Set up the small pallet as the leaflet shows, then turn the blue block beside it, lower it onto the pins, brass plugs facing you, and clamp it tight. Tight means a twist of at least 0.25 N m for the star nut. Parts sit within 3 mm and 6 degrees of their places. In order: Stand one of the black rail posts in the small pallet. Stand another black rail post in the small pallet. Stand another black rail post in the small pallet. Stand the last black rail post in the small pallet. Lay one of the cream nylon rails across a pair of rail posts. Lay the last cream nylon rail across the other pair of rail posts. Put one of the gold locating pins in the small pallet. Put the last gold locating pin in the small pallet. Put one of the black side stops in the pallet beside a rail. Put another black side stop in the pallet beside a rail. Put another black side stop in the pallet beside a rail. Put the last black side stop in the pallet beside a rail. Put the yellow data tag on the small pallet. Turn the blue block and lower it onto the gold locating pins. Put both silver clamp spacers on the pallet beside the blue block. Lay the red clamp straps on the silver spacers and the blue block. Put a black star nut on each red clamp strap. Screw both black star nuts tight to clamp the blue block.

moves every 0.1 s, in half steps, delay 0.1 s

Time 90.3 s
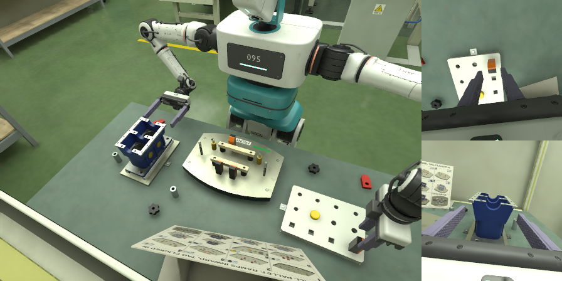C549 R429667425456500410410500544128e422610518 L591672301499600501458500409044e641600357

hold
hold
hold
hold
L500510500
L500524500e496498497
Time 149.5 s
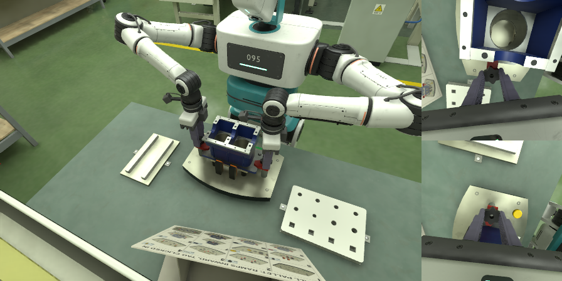C549 R475669395500600500541500591034e424579445 L534669366500600500516500599033e605594341

hold
R498500500500492500500e504494499 L500500500500492500500
R498500500500456500500 L500500500500454500500
R500500498500416500500 L500500500500416500500
R500500500500398500500 L500500500500398500500e500490502
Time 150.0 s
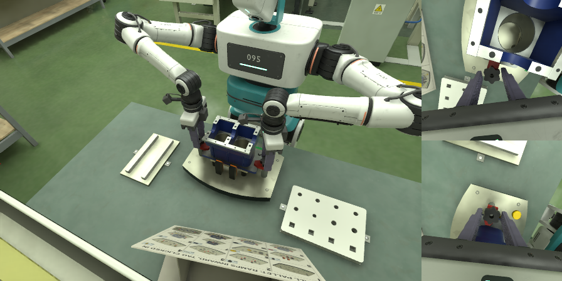C549 R475669395500600500523500597046e424578445 L534669366500600500492500600046e605594341

R498500500500394500500 L500500500500396500500
R500500500500394500500 L500500500500396500500
R500500500500394500500e496510499 L500500500500394500500e498490502
R500500500498394500500 L500500500500394500500
R500500500500396500500 L500500500500394500500
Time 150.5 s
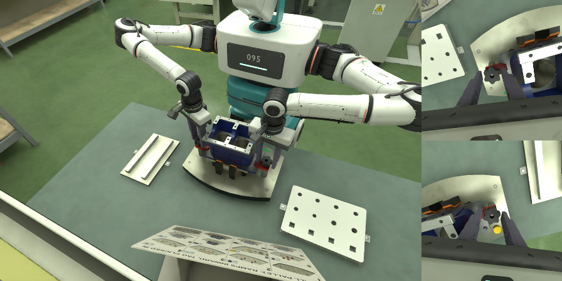C549 R475669394500600500429500571046e423583445 L534669366500600500412500547046e605591341

R500502500500396500500 L500500500500396500500e500492502
R500500498500394500500 L500500500500396500500
R500500502500394500500e498508500 L500500500500394500500
R500500500500396500500 L500500500500394500500
R500500500500396500500 L500500500500396500500e500490502
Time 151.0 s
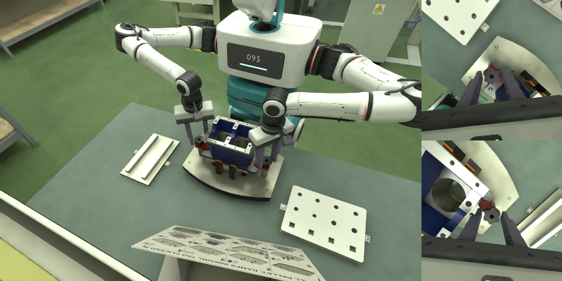C549 R475669395500600500402500478046e421586445 L534669365500600500413500450046e604589342

R500500500500394500500 L500500502500396500500
R500500500500394500500 L500500500500394500500e499486504
R500500500500396500500 L500500500500394500500
R500500500500396500500e500506498 L500500500500394500500
R500500500500394500500 L500500500500396500500
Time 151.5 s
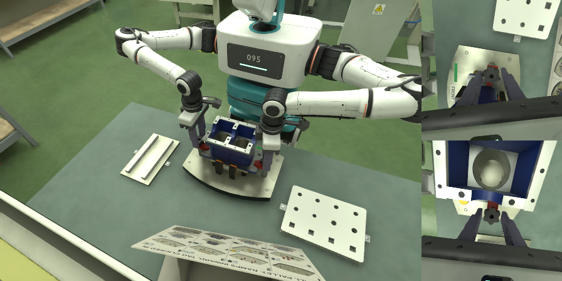C549 R475669395500600500466500406046e420590445 L534669366501600500496500400046e604586342

R500500500500394500500 L500500500500396500500
R500500500502396500500 L500500500500394500500e499488504
R500500500502396500500 L500500500498394500500
R500500500500394500500e498504502 L500500500498396500500
R500500500500394500500 L500500500500396500500
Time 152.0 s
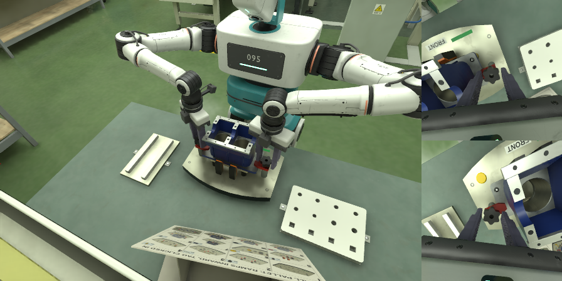C549 R475669395500600500561500421046e420593445 L534669366500600500582500443046e603584343

R500500500500396500500 L500500500500394500500e499486504
R500500500500396500500 L500500500500394500500
R500500500500402500474 L500500500500402500474
R500500500500438500500 L500500500500440500500
L500500500500480500500
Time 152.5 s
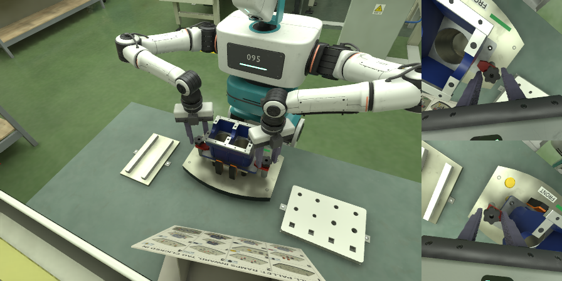C549 R475669395500600500600500503046e419595445 L534669366500600500595500533046e603581344

hold
hold
hold
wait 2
R500502500500544500500e502490500 L500500500500544500500e500500500
R500502500500590500500 L500500500500590500500
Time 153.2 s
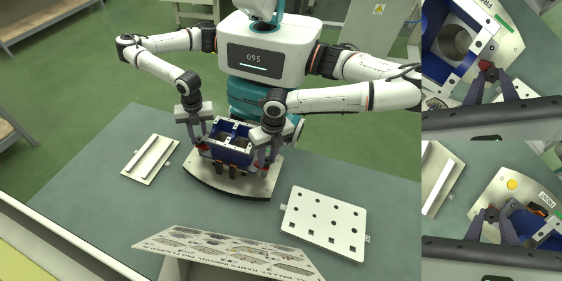C549 R475669395500600500600500506033e419595445 L534669366500600500593500536033e603580344

R500502500500604500500 L500500500500604500500
R500502500500604500500 L500500500500604500500
R500502500500606500500e502488498 L500500500500606500500e500508498
R500502500500606500500 L502500500500606500500
R500502500500606500500 L502500500500606500500
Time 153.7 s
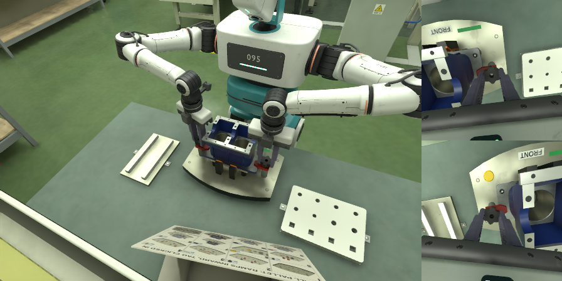C549 R475669395500600500564500423033e420592445 L534669366500600500584500446033e603583343

R500502500500606500500 L502500500500606500500
R500502500500604500500e504488501 L502500500500604500500e500506498
R500502500500604500500 L502500500500604500500
R500502500500606500500 L502500500500606500500
R500502500500606500500 L502500498500606500500
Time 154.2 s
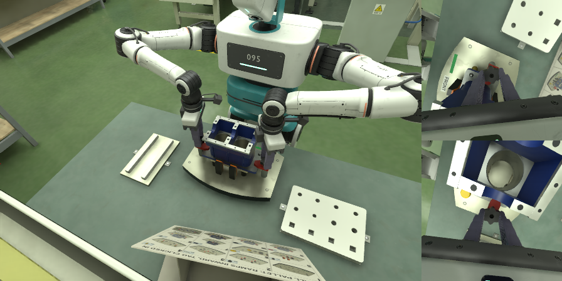C549 R475669395500600500470500405033e420590445 L534669366500600500500500400033e604586342

R500502500500606500500e504486501 L502500498500606500500e502506498
R500502500500606500500 L502500498500604500500
R500502500500606500500 L502500498500604500500
R500502500500606500500 L502500498500606500500e502504500
R500502500500604500500e504486501 L500500498500606500500
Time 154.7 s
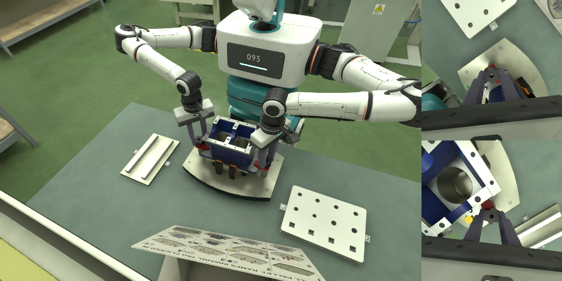C549 R475669395500600500403500475033e421587445 L534669366500600500415500447033e604589342

R500502500500604500500 L500500498500606500500
R500502500500606500500 L500500498500604500500
R500502500500606500500 L500500498500604500500
R500502500500606500500e506482501 L500500498500606500500
R500502500500606500500 L500500498500606500500
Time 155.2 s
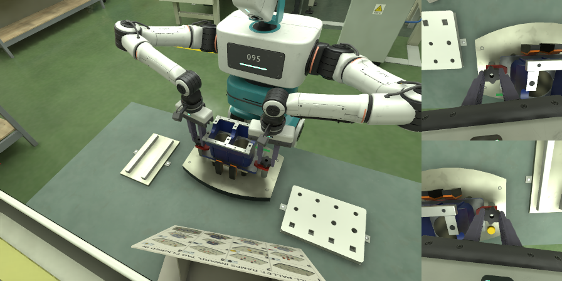C549 R475669395500600500427500568033e422584445 L534669366500600500410500543033e604591341

R500502500500604500500 L500500498500604500500e500502500
R500502500500604500500 L500500498500606500500
R500502500500606500500 L498500498500606500500
R500502500500598500512 L498500498500598500513
R500502500500560500500 L498500500500560500500e500500500
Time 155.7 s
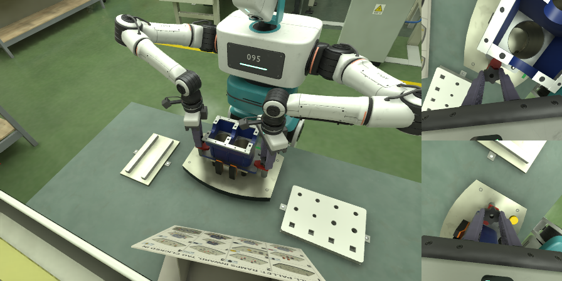C549 R475669395500600500519500598033e424580445 L534669366500600500489500599033e605594341

R500502500500522500500e504490501 L500500500500520500500
hold
L500500500500500500500
hold
R500498500500492500500 L500500500500492500500
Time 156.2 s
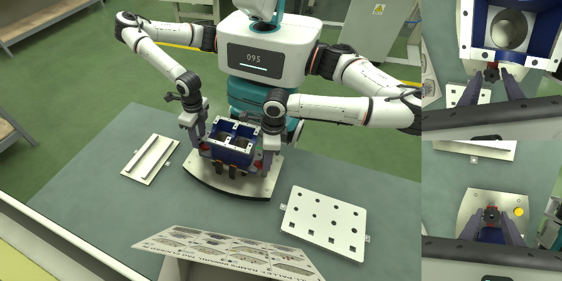C549 R475669395500600500545500589045e424578445 L534669366500600500516500599046e605594341

R500498500500454500500 L500500500500454500500
R500500500500414500500 L500500500500416500500
R500500500500398500500 L500500500500398500500e500490502
R500500500500396500500 L500500500500396500500
R500500498500396500500 L500500500500396500500
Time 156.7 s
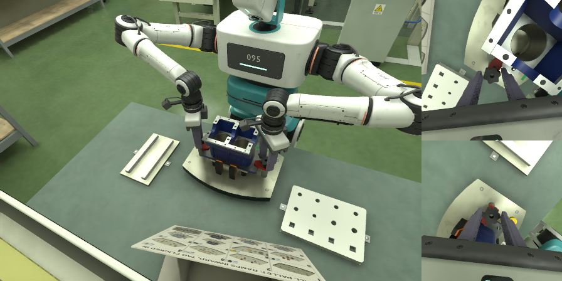C549 R475669395500600500492500600045e423581445 L534669366500600500463500593046e605593341

R500502500500394500500e496510499 L500500500500394500500
R500500500500394500500 L500500500500394500500
R500500502500396500500 L500500500500394500500e500488502
R500500500500396500500 L500500500500394500500
R500500498500394500500 L500500500500396500500
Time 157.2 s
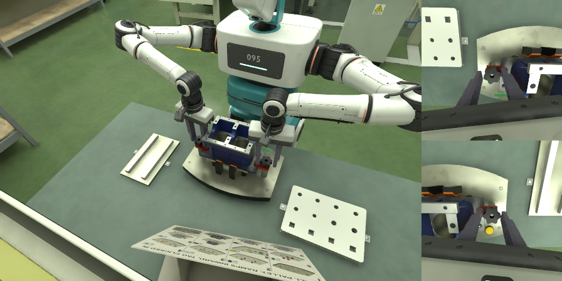C549 R475669395500600500412500547045e422585445 L534669366500600500402500518046e604591341

R500500500500394500500e496510501 L500500500500396500500e500490502
R500500500500396500500 L500500500500394500500
R500500500500396500500 L500500502500394502500
R500500500500394498500e496510501 L500500500500396502500e501488504
R500500500500394500500 L500500500500396500500
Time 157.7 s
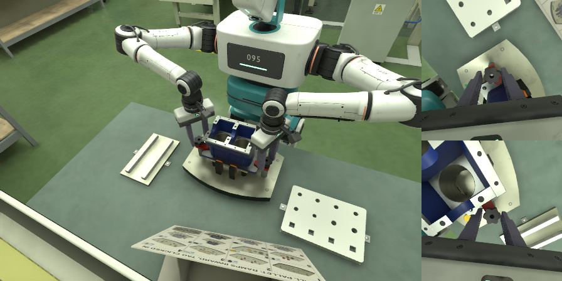C549 R475669395500600500413500451045e421588445 L534669366500600500432500427046e604589342

R500500500500396500500 L500500500500394500500
R500500500500396500500 L500500500500394500500
R498500500500394500500e498506502 L500500500500396500500e497486504
R500500500500394500500 L500500500500396500500
R500500500500396500500 L500500500500394500500
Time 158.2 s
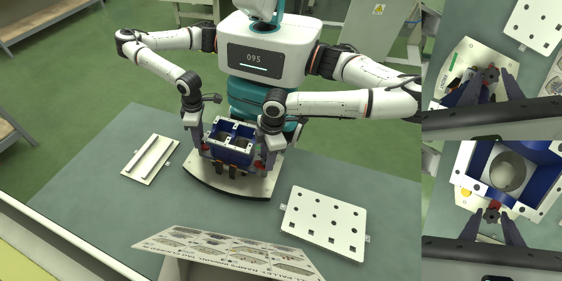C549 R475669395500600500485500401045e420591445 L534669366500600500516500401046e604586343

R500502500500396500500 L500500500500394500500
R500500500500394500500e500504498 L498500500500396500500e497486504
R500500500500394500500 L500500500500396500500
R500500500500394500500 L500500500500394500500
R500500500500394502500 L500500500500394500500
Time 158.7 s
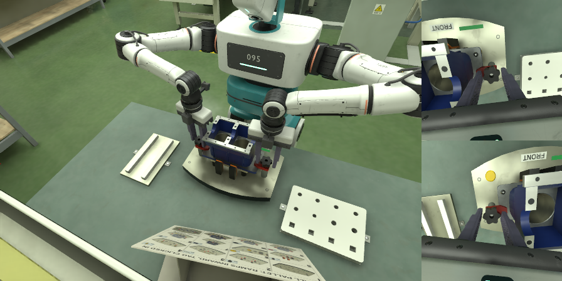C549 R475669395500600500582499443045e419593445 L534669366500600501595500470046e603583343

R500500500500402502474 L500500500500402500474e497484506
R502500500500440500500 L500500500500440500500
R500500500500480500500 L500500500500480500500
hold
L500500500
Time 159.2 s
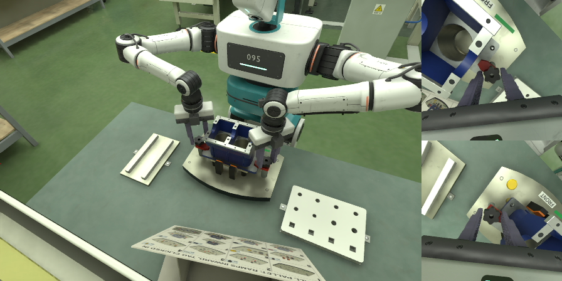C549 R475669395500600500600500507035e419595445 L534669366500600500593500536034e603580344

hold
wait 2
R500500500500546500500e502490500 L500500500500544500500
R500500500500590500500 L500500500500590500500
R500500500500604500500 L500500500500604500500
R500500500500604500500 L500500500500604500500
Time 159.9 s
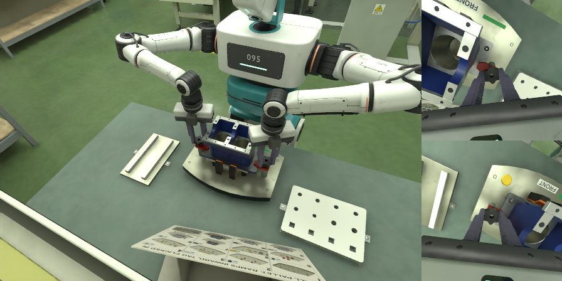C549 R475669395500600500596500473033e419594445 L534669366500600501600500503033e603582344

R500500500500604500500e502488498 L500500500500606500500e500506498
R500500500500606500500 L502500500500606500500
R500500500500606500500 L502500500500606500500
R500500500500606500500e502490500 L502500500500606500500
R500500500500606500500 L502500500500604500500
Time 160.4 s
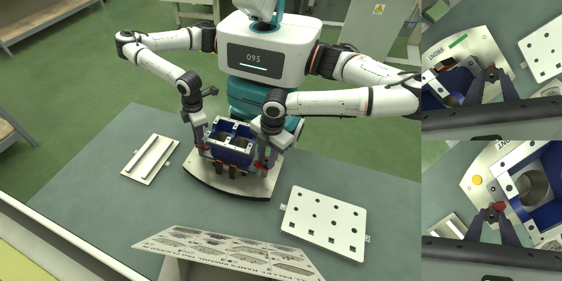C549 R475669395500600500529500404033e420592445 L534669366500600501556500417033e604585343

R500500500500606500500 L502500500500604500500e502506498
R500500500500606500500 L502500500500606500500
R500500500500604500500e502488502 L502500498500606500500
R500500500500604500500 L502500498500606500500
R500500500500606500500 L502500498500606500500e502506498
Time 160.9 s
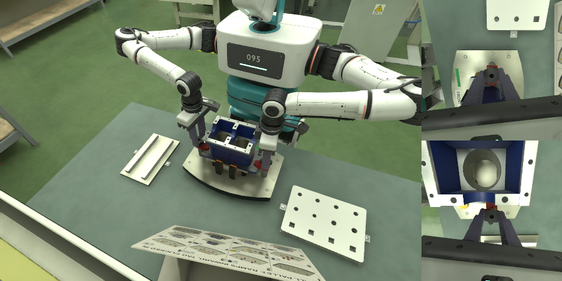C549 R475669395500600500435500424033e421589445 L534669366500600500460500408033e604588342

R500500500500606500500 L502500498500604500500
R500500500500606500500 L500500498500604500500
R500500500500606500500e504486503 L500500498500606500500e504506499
R500500500500604500500 L500500498500606500500
R500500500500604500500 L500500498500604500500
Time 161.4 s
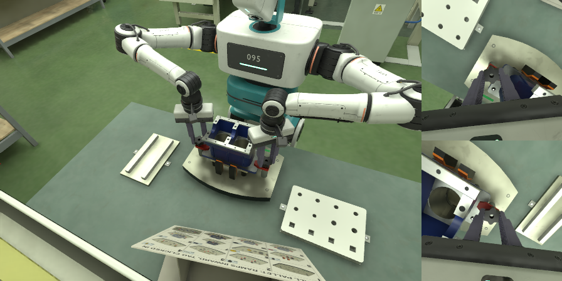C549 R475669395500600500401500515033e421586445 L534669366500600500401500484033e604590341

R500500500500606500500 L500500498500604500500e504506499
R500500500500606502500 L500500498500606500500
R500500500500606502500e508480499 L500500498500606500500
R500500500500606500500 L500500498500606500500
R500500500500604500500 L500500498500606500500e500504500
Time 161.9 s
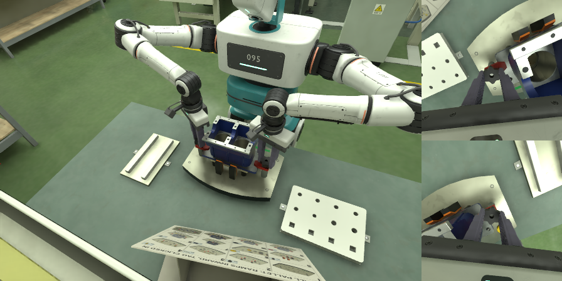C549 R475669395500600500460500592033e423583445 L534669366500600500434500575033e605592341

R500500500500604500500 L500500498500604500500
R500500500500598500513 L500500500500598500513
R500500500500562500500 L500500500500560500500
L500500500500520500500
hold
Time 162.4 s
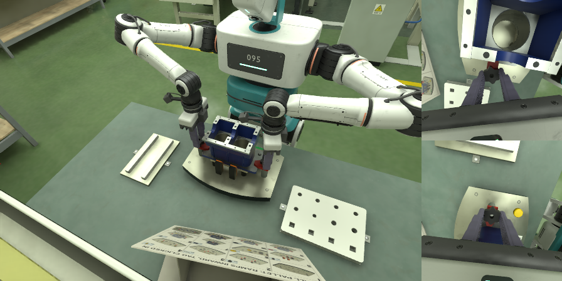C549 R475669395500600500543500590046e424580445 L534670366500600500514500599037e605594341

R500500500500492500500 L498500500500494500500
R500500500500456500500 L498500500500456500500e496490501
R500500500500416500500 L500500500500414500500
R500502500500398500500e498508498 L500500500500398500500
R500500498500394500500 L502500500500396500500
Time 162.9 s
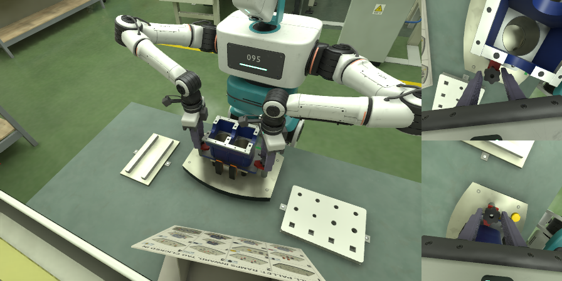C549 R475669395500600500522500597046e423581445 L534669366500600500492500600046e605593341

R500500500500394502500 L500500500500394500500e502490500
R500500500500396500500 L500500500502394500500
R500500500500396500500 L500500500502394500500
R500500500500394500500 L500500500500394500500e498490502
R500500500500394500500 L500500500500396500500
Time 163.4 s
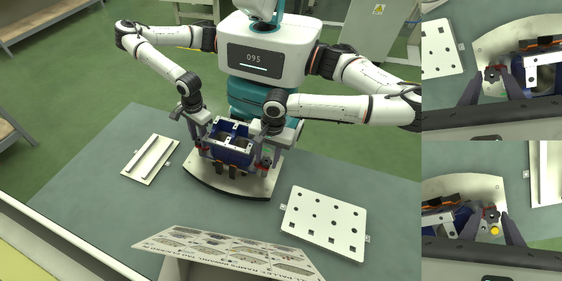C549 R475670395500600500423500564046e422585445 L534670366500600500407500537046e605592341

R500500500500394500500 L500500500500396500500
R500500500500394500500e498508502 L500500500500394500500e498490502
R500500500500396500500 L500500500500394500500
R500500500500396498500 L500500500500396500500
R500500500500394498500 L500500500500396500500e500490502
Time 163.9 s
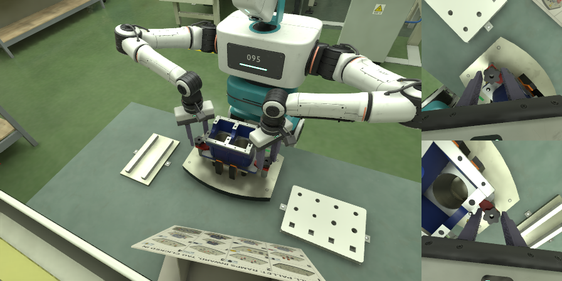C549 R475669395499600500405499469046e421588445 L534670366500600500419500441046e604589342

R500500500500394500500 L500500500500394500500
R500500500500396500500e500504498 L500500500500394500500
R500500500500396500500 L500500500500396500500
R500500500500394500500 L500500500500396500500e499486504
R500502500500394500500 L500500500500394500500
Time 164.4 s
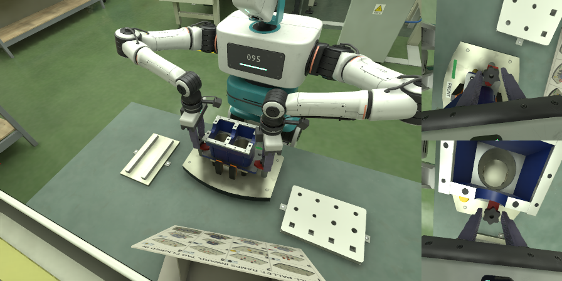C549 R475669394500600500475500403046e420591445 L534670366501600500506500400046e604587342

R500500500500396500500 L500500500500394500500
R500500500500396500500e498502502 L500500502500396500500
R500500500500394500500 L500500502498396500500
R500500500500394500500 L500500500498394500500e497484504
R500500500500396500500 L500500500500394500500
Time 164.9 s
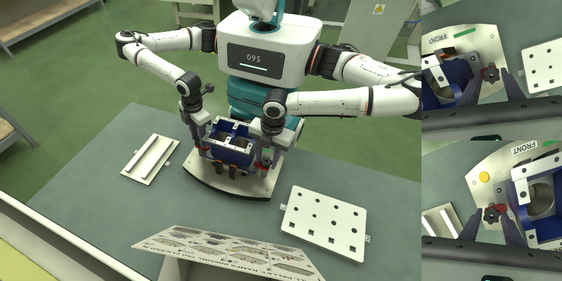C549 R475670395500600500569500428046e420593445 L534670366500600500587500451046e603584343

R500500500500396500500 L500498500500396500500
R500500500500402500474 L500500500500402500474
R500500500500440500500 L500500500500440500500e497490504
R500500500500480502500 L500500500500480500500
hold
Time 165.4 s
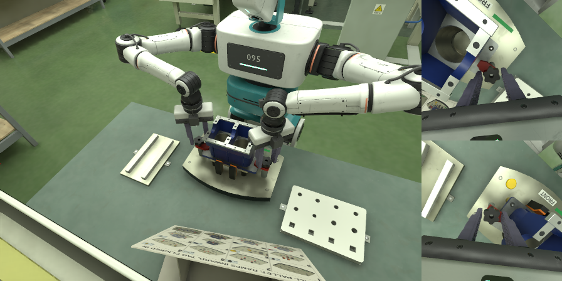C549 R475670395501600500600499505046e419596445 L534670366500600500594500535046e603581344

R500500500500500500500
hold
hold
hold
R500500500500544500500e502490500 L500500500500544500500
R500500500500590500500 L500500500500590500500
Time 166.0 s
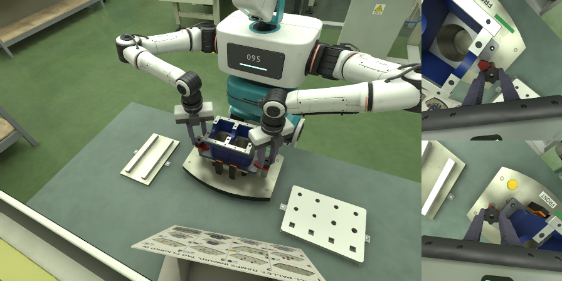C549 R475670395500600500600500506033e419596445 L534669366500600500593500536033e603581344

R500500500500604500500 L500500500500604500500
R500500500500604500500e502490500 L500500500500604500500e501508496
R500500500500606500500 L500500500500606500500
R500500500500606500500 L500500500500606500500
R500500500500604500500e502492500 L500500500500606500500
